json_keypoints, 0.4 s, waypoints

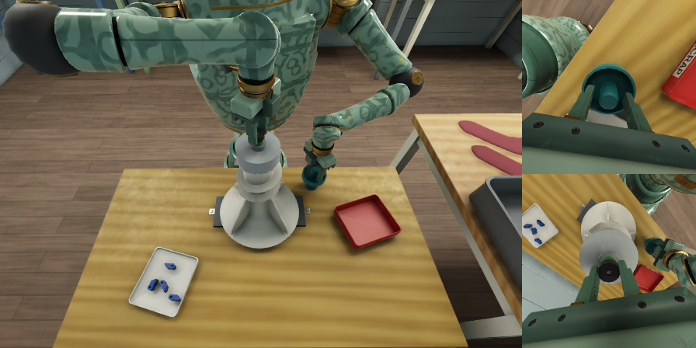R 359 -111 388, 0 1 -100, -58 81 1, 31. L 325 112 90, 0 1 -100, 99 14 0, 48. Base. Camera 743 -247 794, -55 20 -81, 36 93 -1
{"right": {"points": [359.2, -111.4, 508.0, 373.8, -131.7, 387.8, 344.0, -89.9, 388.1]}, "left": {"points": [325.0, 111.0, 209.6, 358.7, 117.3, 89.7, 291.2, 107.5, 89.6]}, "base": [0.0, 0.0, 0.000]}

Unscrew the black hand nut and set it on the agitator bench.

{"right": {"points": [362.6, -110.3, 508.6, 382.3, -141.0, 388.6, 340.3, -82.1, 388.5]}, "left": {"points": [325.5, 111.0, 209.4, 359.1, 117.3, 89.4, 291.6, 107.5, 89.4]}, "base": [0.0, 0.1, 0.000]}
